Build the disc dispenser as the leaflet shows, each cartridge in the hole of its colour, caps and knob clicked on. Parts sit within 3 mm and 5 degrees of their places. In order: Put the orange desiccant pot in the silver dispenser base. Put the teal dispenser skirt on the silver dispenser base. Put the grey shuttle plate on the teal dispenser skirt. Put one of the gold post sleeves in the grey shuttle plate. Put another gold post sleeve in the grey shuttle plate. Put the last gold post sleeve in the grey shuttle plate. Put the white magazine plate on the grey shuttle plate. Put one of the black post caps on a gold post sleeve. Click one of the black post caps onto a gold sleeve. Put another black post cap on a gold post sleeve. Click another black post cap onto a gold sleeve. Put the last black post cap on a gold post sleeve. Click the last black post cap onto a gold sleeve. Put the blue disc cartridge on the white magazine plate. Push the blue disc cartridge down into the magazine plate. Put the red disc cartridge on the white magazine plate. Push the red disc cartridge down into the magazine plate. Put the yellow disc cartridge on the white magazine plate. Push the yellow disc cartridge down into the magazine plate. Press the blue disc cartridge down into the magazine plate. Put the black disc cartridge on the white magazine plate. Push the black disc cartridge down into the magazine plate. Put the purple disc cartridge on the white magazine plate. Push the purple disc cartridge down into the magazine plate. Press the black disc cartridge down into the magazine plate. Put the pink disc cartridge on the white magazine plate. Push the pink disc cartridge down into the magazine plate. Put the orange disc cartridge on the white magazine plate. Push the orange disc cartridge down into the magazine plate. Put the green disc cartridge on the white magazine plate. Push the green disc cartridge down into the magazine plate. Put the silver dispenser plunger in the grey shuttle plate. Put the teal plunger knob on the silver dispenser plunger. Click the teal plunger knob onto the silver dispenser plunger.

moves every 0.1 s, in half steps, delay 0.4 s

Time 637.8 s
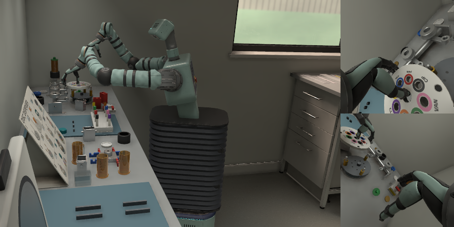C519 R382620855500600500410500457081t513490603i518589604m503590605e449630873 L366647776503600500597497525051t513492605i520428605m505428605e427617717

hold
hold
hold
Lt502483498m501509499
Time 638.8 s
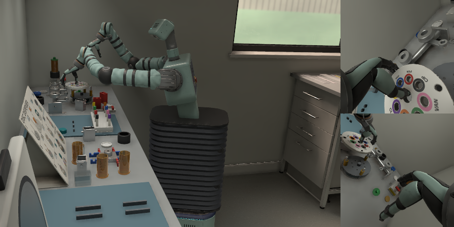C519 R382620855500600500410500457081t513490603i518589604m503590605e449630873 L364648779503600500597497525051t514492605i520428605m506428605e427618723

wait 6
L505496512
L506496529
L507496552
L511496570
L511496574500498500500
L510498565
L508508538
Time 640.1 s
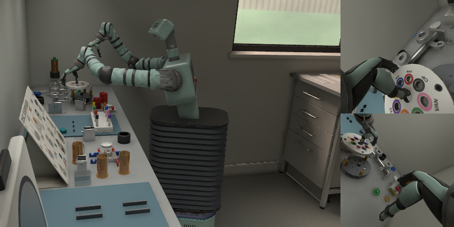C519 R382620855500600500410500457081t513490603i518589604m503590605e449630873 L364648782503600500597497525051t514492605i520428605m506428605e428617726

L505514510
L505516497
L506512495
L505504497
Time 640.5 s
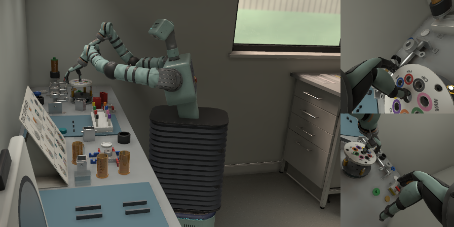C519 R382620855500600500410500457081t513490603i518589604m503590605e449630873 L366648798504600500596496526051t513492605i520428605m506428605e432614744

hold
hold
hold
hold
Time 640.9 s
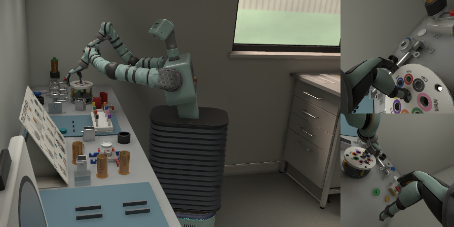C519 R382620855500600500410500457081t513490603i518589604m503590605e449630873 L366652800503600500597497526051t513492605i520428605m506428605e433616746

hold
L506496495
L506496493
hold
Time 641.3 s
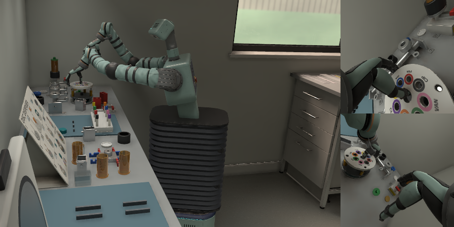C519 R382620855500600500410500457081t513490603i518589604m503590605e449630873 L366653800503600500597497526051t513492605i520428605m506428605e433616746

hold
L506506495
L506516495
L506518495
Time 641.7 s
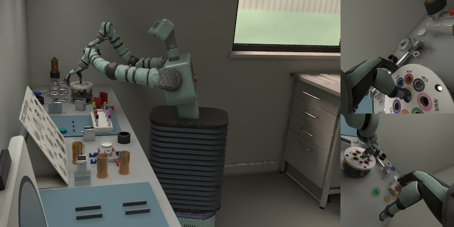C519 R382620855500600500410500457081t513490603i518589604m503590605e449630873 L366653800503600500597497526051t514492605i520428605m506428605e433616745

L506514495
L506506495
hold
hold
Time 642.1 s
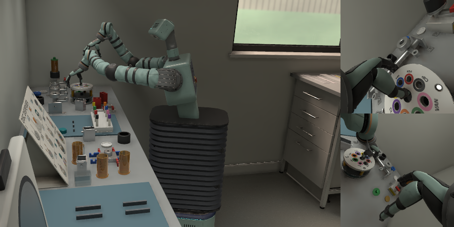C519 R382620855500600500410500457081t513490603i518589604m503590605e449630873 L366656800503600500597497526051t514492605i520428605m506428605e433618745

R497508482500498500500
R487524465500494500500
R480538448500492500500
R474546438500490500500
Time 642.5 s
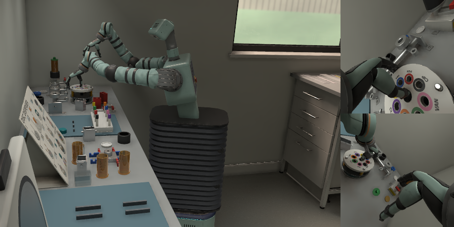C519 R382620855500600500410500457081t513490603i518589604m503590605e449630873 L366657800503600500597497526051t514492605i520428605m506428605e433619745

R470550433502488501500
R470552431501488502500e484532441
R472552431499488502500
R475548436500490500500
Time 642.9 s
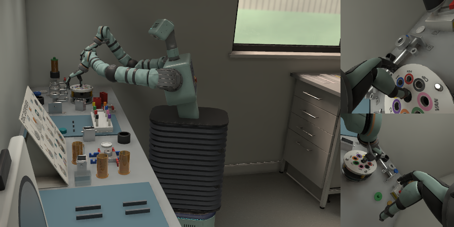C519 R378627847501600500412500453081t513490603i518589604m503590605e447634868 L366658800503600500597497526051t514492605i520428605m506428605e433619745

R480538448500492500500
R488524463499494502500
R496510480
hold
